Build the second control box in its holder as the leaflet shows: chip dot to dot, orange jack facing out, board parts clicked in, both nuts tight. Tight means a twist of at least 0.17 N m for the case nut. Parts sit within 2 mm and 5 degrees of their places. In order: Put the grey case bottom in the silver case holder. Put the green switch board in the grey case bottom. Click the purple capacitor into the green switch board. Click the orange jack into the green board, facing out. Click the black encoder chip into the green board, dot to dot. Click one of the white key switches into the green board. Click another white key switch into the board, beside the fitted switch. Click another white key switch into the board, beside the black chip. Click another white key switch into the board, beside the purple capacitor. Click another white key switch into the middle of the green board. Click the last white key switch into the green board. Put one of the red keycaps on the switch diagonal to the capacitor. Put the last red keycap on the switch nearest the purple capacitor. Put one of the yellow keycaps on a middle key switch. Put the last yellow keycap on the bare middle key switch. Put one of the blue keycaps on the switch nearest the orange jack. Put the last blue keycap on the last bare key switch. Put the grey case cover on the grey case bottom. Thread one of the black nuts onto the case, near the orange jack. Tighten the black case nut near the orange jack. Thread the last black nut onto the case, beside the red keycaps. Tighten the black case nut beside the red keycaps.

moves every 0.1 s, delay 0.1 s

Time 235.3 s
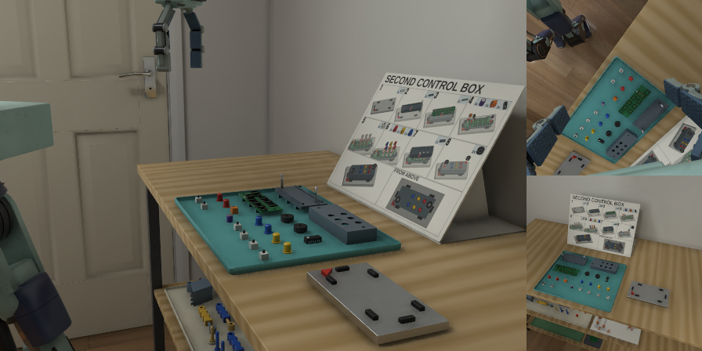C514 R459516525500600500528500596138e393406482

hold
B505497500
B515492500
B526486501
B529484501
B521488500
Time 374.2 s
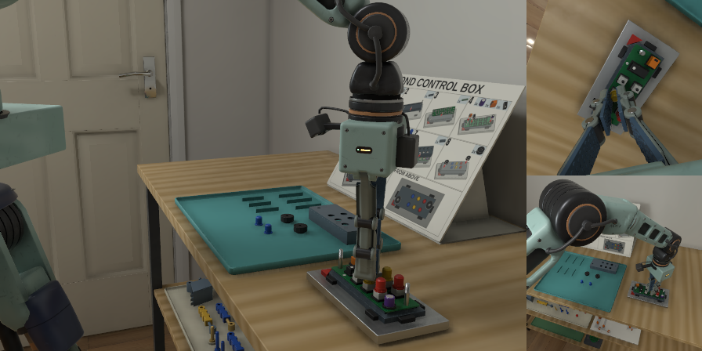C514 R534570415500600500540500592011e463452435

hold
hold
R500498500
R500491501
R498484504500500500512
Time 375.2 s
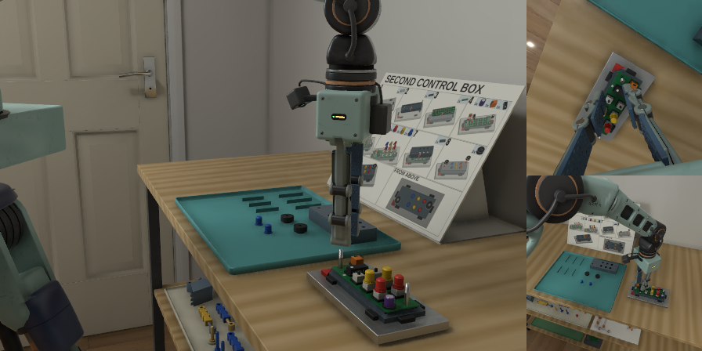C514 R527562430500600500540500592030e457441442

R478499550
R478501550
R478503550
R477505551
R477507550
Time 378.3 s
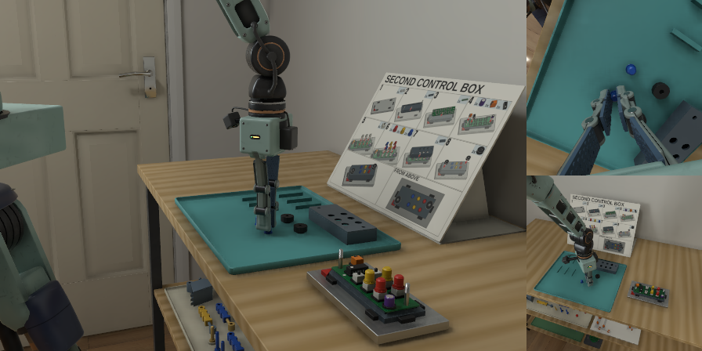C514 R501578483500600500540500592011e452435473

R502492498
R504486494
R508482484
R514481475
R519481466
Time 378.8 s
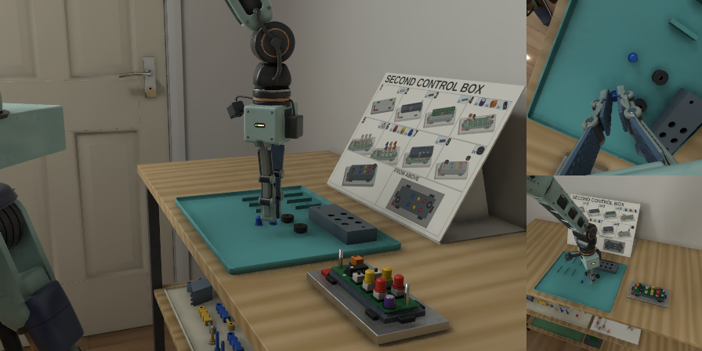C514 R504571478500600500540500592011e450433471

R522483460
R524486457
R525488456
R526490455
R526491455
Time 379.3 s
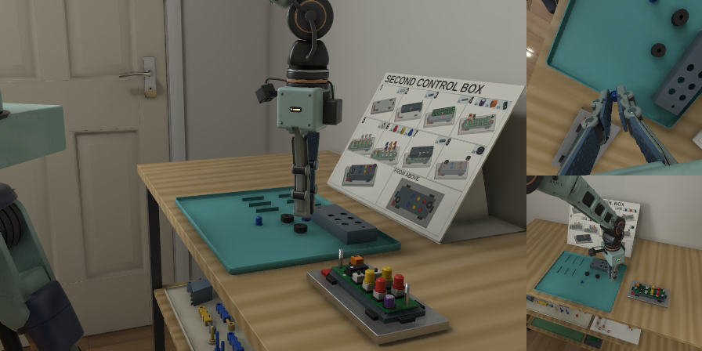C514 R518563456499600500540500592011e452433458

R525493455
R526494455
R525497457
R522500461
R518503467
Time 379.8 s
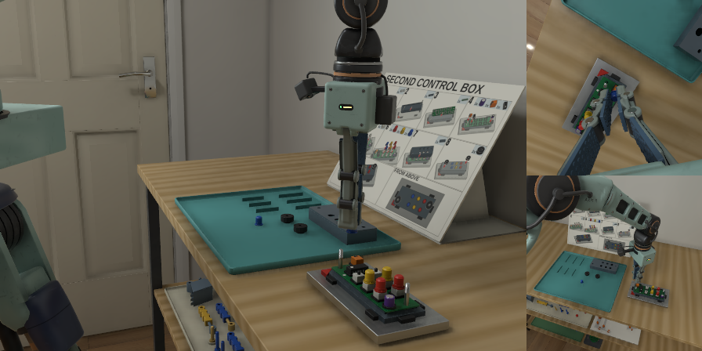C514 R532560432499600500540500592011e458442446

R515507474
R509510485
R504510494
R502506499
hold
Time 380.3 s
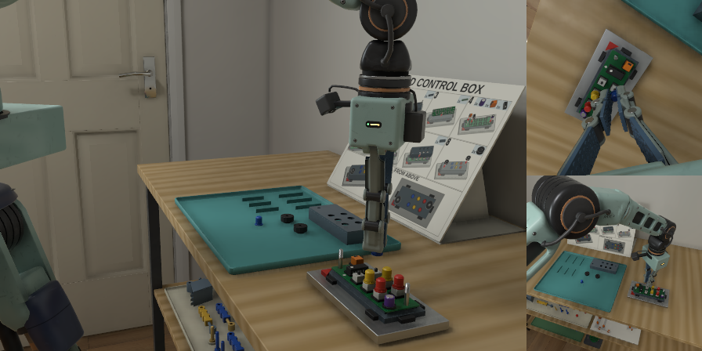C514 R538564423500600500540500592011e463451440

hold
hold
R499504500
R499509500
R499510500
R500507500
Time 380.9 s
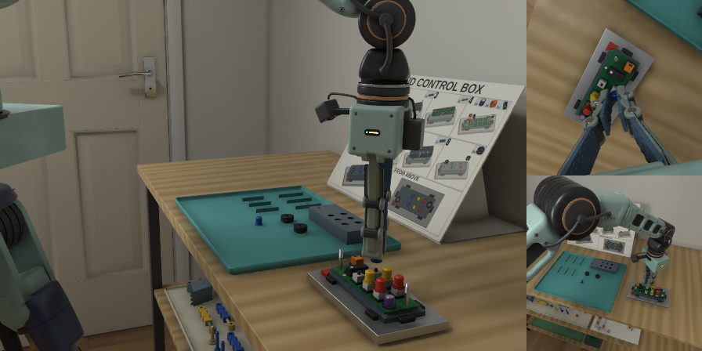C514 R537567423500600500540500592011e463452440

R500505500
R500504500
R500504500
R500503500
R500503500
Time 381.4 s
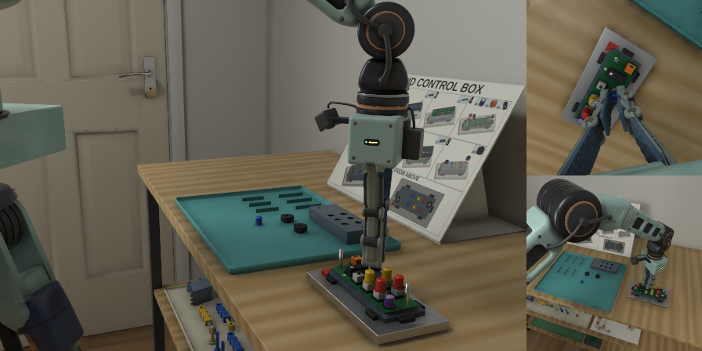C514 R537569423500600500540500592011e464453440

R500503500
hold
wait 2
R500500500500500500510
R500500500500500500507
hold
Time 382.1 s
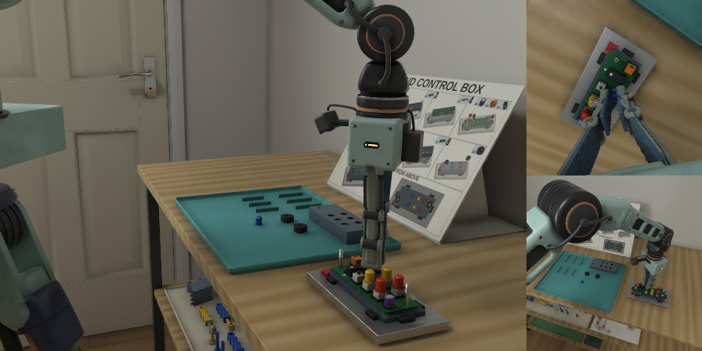C514 R537570423500600500540500592011e464454439

hold
R500499500
R500492501
R498485503500500500512
R492483514
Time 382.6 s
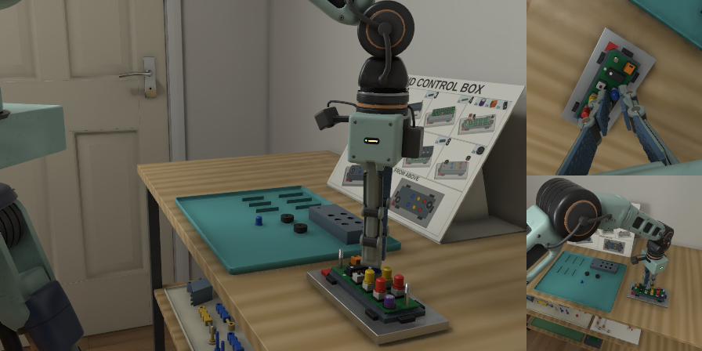C514 R537568423500600500540500592018e464453440

R485486527
R480489538
R477493543
R475496547e487477529
R475498547e487481529
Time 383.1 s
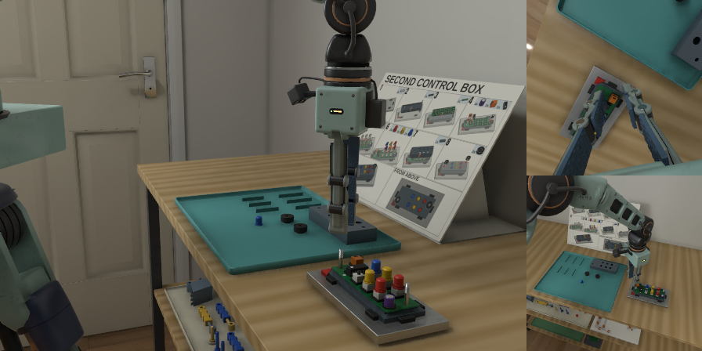C514 R527562441500600500540500592030e457440448

R475500547e488484525
R475502546e488486523
R476503546e489489522
R475504547
R475505547
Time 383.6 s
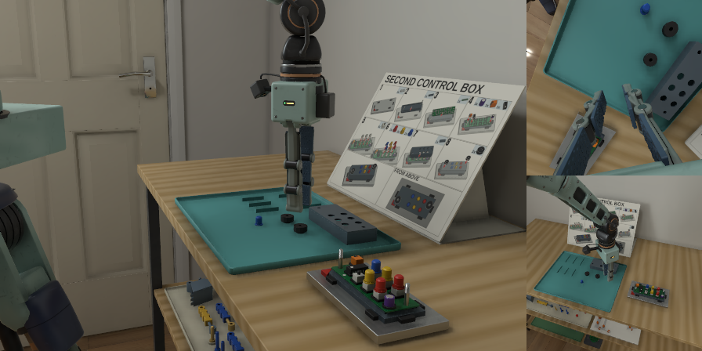C514 R513562466500600500540500592030e450431462

R476506545
R477509543
R479510540
R483511532
R487512524
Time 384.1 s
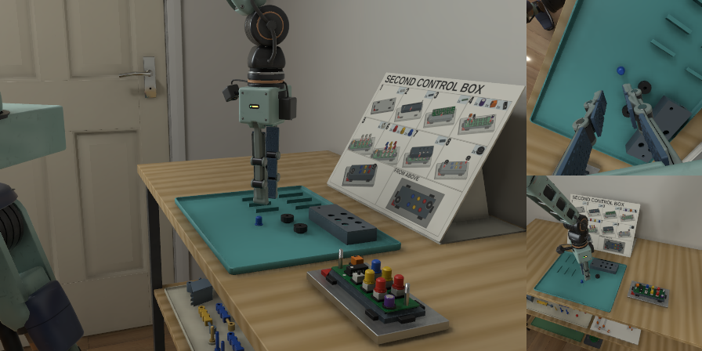C514 R500567489500600500540500592030e445429475

R492513514
R497512506
hold
R500502500
hold
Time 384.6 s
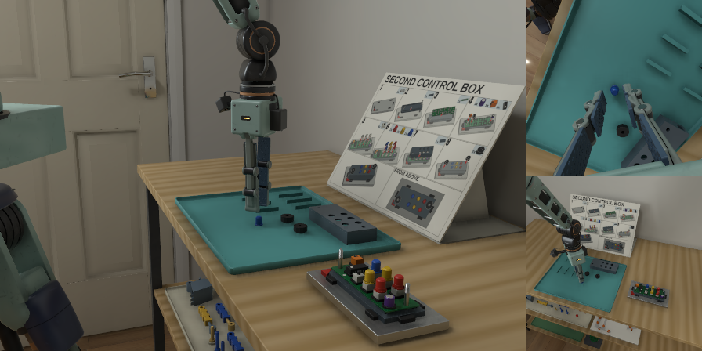C514 R497572494500600500540500592030e446431479

hold
R500506500
R500511500
R500513500
R500510500
R500507500
